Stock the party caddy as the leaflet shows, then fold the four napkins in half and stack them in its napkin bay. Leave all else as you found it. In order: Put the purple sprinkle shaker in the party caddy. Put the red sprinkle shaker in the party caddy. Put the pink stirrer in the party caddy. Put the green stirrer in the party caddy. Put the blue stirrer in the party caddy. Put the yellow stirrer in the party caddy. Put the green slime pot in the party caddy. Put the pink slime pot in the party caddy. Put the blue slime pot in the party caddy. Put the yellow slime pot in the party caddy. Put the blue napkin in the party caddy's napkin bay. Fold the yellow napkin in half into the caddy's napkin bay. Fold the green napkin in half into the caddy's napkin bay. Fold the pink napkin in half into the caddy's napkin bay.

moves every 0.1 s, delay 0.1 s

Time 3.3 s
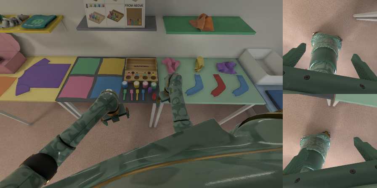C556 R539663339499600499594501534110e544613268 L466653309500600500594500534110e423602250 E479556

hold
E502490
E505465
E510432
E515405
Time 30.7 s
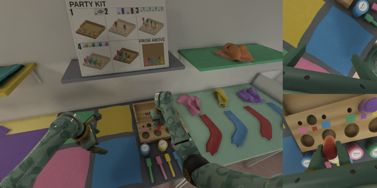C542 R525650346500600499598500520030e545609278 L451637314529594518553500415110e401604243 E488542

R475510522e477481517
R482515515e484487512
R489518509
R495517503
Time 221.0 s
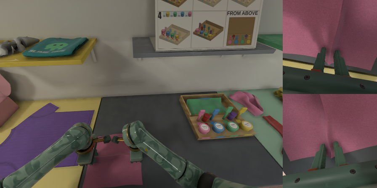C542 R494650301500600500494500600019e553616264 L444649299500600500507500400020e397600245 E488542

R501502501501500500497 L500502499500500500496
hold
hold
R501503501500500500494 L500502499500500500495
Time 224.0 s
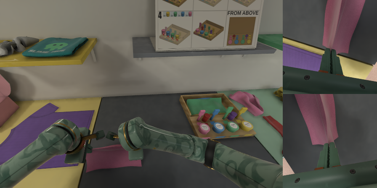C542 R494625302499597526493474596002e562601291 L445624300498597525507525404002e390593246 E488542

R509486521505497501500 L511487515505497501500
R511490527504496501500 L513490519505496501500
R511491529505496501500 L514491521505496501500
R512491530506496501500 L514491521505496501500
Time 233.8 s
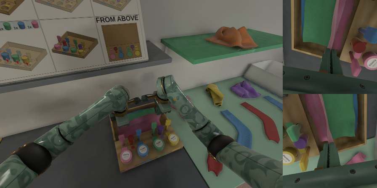C542 R522625347495599513467486594002e568600291 L476625331495599513532514406002e425587277 E488542

R497508510498500499500 L496508510498500499500
R496508510 L496508510498500499500
R496508510499501499500 L496508511
R497508510499500499500e484499501 L496508511499500499500
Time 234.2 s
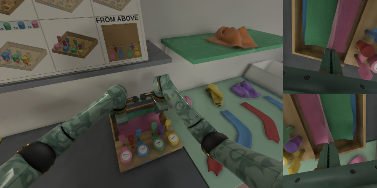C542 R521629352497599510467490594002e562599292 L474629335497600509533510406002e428586278 E488542

R496508510498500500500e481500500 L496508510498500499500e510503500
R496508510e481499501 L496508510e511503500
R497508510499500499500e483497502 L496508510499500500500
R497507510499500499500e484495504 L497506510499500500500
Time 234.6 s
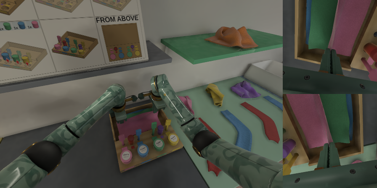C542 R519633357497600507467493594002e554599293 L472633340498600507533507406002e432586279 E488542

R497506510499500499500e485495504 L497506509499500499500
R497506510499500499500e485494504 L496506509499500499500
R497506509499500499500e485493504 L496506509499500500500
R497505508e489494504 L497505508499500500500
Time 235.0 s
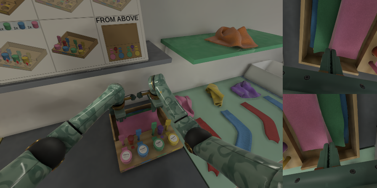C542 R517636361499600504467496594002e547596295 L471636345499600504533504406002e435584281 E488542

R497504507500500500500e492494504 L497504508
R498504507e493494504 L498504507
R498503507e493495504 L497504506
R498502505e493496503 L497503505
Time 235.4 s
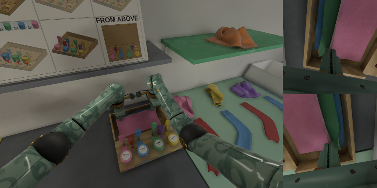C542 R516639365499600503467497594002e544593297 L470638348499600503533503406002e437582282 E488542

R498502504e493497501 L498502505
R499501502
hold
hold
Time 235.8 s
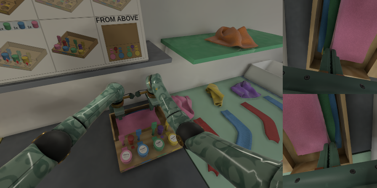C542 R516639366499600503467496594002e542592297 L469639350499600503533504406002e438581283 E488542

hold
hold
R501499500
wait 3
R501499500500500499540 L500499499500500500540
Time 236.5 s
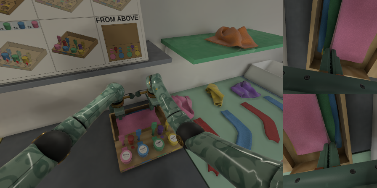C542 R516639366499600504467496594002e542592297 L469639350499600503533504406002e438581283 E488542

R501499500500500499540 L500499499500500500540
R500500499500500500538 L500500500500500500540
L500500500500500500511
hold
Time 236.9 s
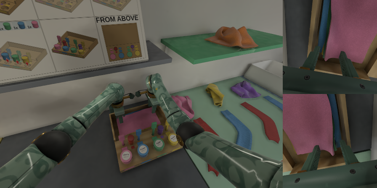C542 R516639366499600503467496594048e542592297 L469639350499600503533504406048e438581283 E488542

hold
hold
R500499500
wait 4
R500495499 L501495499
R500491498 L501491499
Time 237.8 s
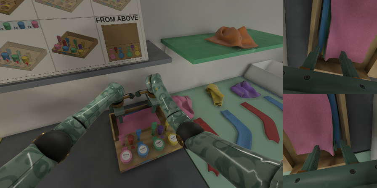C542 R516639366499600503467497594048e542592297 L469638350499600503533504406048e438581283 E488542

R501489498501500500500 L500489498501500500500
R501488498501500501500 L500488498501500501500
R501488497502500501500 L501488497502500501500
R502488495503500501500 L503488495503500501500
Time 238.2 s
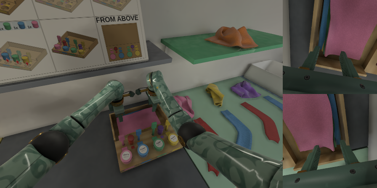C542 R516634365498600506467494594048e544593296 L469633349498600506533506406048e436581282 E488542

R503488492505500502500 L503488491504500502500
R503488491506500502500 L503488490505500502500
R503491491504500501500 L503490491505500501500
R502493493503500501500 L502493493504500501500
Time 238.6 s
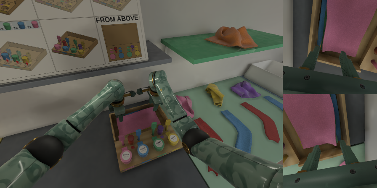C542 R517629362496599513467486594048e548598293 L471628345496599513532514406048e431584280 E488542

R501496496 L501496497
hold
hold
hold
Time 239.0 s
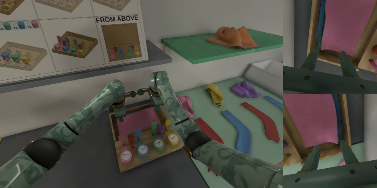C542 R518628361495599515467485593048e549599292 L471627345495599515533516407048e430585279 E488542

L500499499
hold
R499501499500500500460 L501501500500500500460
R496503498499500500460 L503504501499500500460
R493506497498500499466 L505506501498500500466
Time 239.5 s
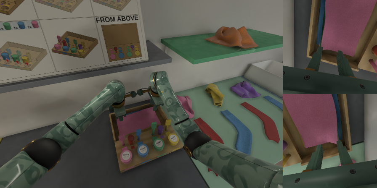C542 R517629361495599514467485593005e549599292 L472628345495599514532515407006e431585280 E488542

R492507497498500499500 L506507502497500499500
R491507496498500499500 L506508502
R491508496497500499500 L506507502498500499500
R492509497497500499500 L505508501497500499500
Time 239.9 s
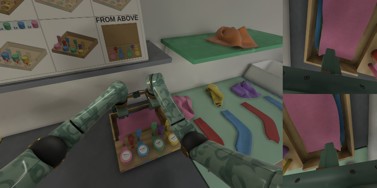C542 R513632359497599510467490594000e545598291 L474632346496599510533511406000e435584281 E488542

R495510499497500499500 L504510502497500499500
R497511500497500499500 L502512502497500499500
R498512501497500499500 L500512502497500499500
R499512502497500499500e497495504 L499511502497500499500
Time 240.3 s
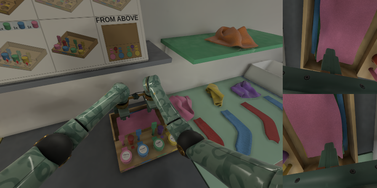C542 R511637359499600505467495594000e542597292 L475637347498600505533505406000e439582282 E488542

R499509503 L499509503
R499506504 L499506504
R497504505 L498504505
R497503505 L498503505
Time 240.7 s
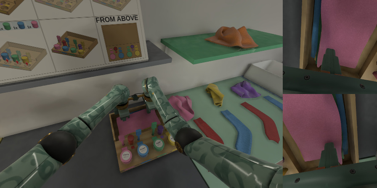C542 R511641362499600503467497594000e540595294 L475641349498600503533503406000e442581283 E488542

R498503505 L498503505
R499503505 L498503505
R499503506 L498503506
R498503506 L497503506
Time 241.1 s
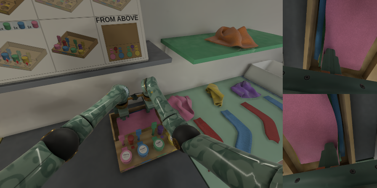C542 R510643364499600503467497594000e538592295 L474642351498600503533503406000e445578284 E488542

R498503506 L498503506
R498502505 L498503505
R498502504 L499502504
L499501503
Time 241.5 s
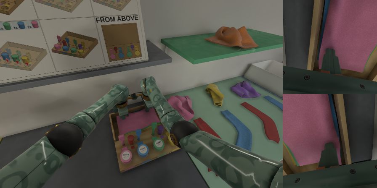C542 R509644366499600503467497594000e536589297 L473644354498600503533503406000e448575285 E488542

L499500501
R500499500
hold
hold
hold
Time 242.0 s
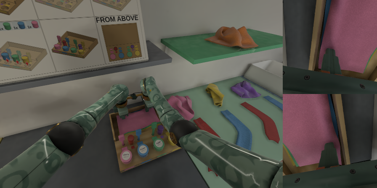C542 R509644367499600504467496594000e536589297 L473644354498600503533503406000e449575286 E488542

hold
R500495499 L500495499
R500491499 L500490499
R500488499 L500488499
R501486499500500500510 L500487499500500500510
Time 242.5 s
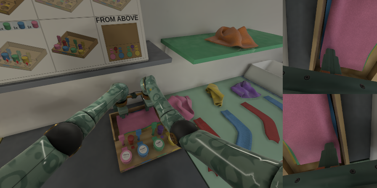C542 R509641367499600504467496594000e536589297 L473641354498600503533504406000e447575285 E488542

R503486497501500500500 L501486497501500500500
R505486496502500501518 L500486493502500500528
R507486494503500502500 L499486490503500501500
R508486491504500501519 L499486488504500502520
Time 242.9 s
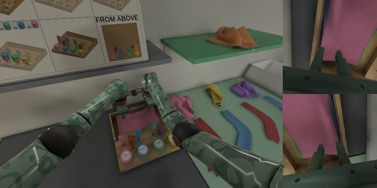C542 R511635365498600507467493594029e540593295 L473634351498600507533507406028e440579284 E488542

R510486490504500501500e519513492 L499486487504500502500
R510487491504500502512 L499487487504500501512
R509488493504500502500 L500488488504500501500
R507491494503500501500 L500491491503500501500
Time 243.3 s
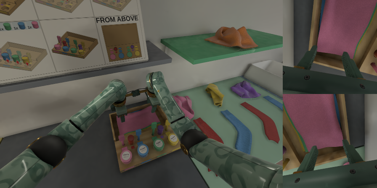C542 R515629361495599514467485593060e547598292 L472629346496599514532515407060e433585280 E488542

R504495496 L499495495
hold
hold
hold
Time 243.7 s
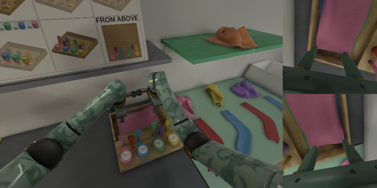C542 R516628360495599515468484593060e549599291 L472628345495599515532516407060e432585279 E488542

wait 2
L501499500
hold
L501499500
hold
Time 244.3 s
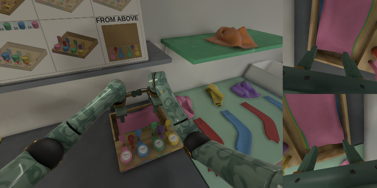C542 R516628361495599515468484593060e548599291 L472627345495599515532516407060e432585280 E488542

hold
R501498496503500501500 L501498496503500502500
R503496492506500502503 L502496493506500503500
R505494490508500503500 L502494490508500503500
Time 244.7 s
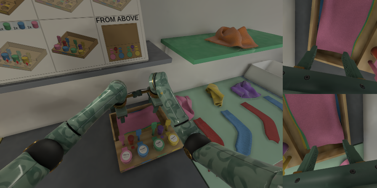C542 R516627359494598520468479592063e550602288 L473627344493598519532521408060e431587278 E488542

R505493490509500504500 L503493489509500503503
R505492490509500503500 L502492489509500503500
R505489489509500503503 L502489489509500503506
R505485489508500503500 L502485488508500503500
